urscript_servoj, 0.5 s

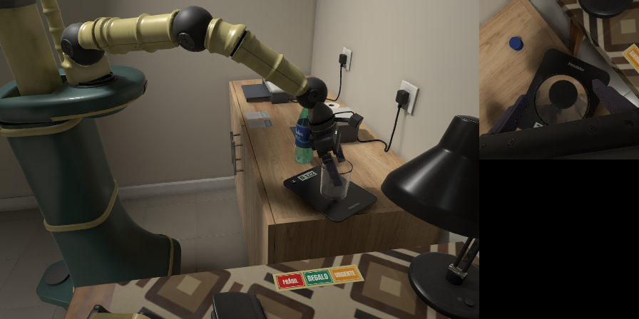R joints 35 77 24 53 140 -33 22, 734 -321 897, 36 -18 -92, -43 -90 1, 110. Torso joints 785. Camera 405 -1002 1377, 8 85 -52, 99 -11 -4
servoj([0.6090, 1.3378, 0.4254, 0.9175, 2.4434, -0.5771, 0.3866])
rq_move(0)
set_torso([0.785])

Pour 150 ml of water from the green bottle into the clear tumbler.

servoj([0.6852, 1.1043, 0.3812, 1.3843, 2.3472, -0.1929, 0.4610])
rq_move(14)
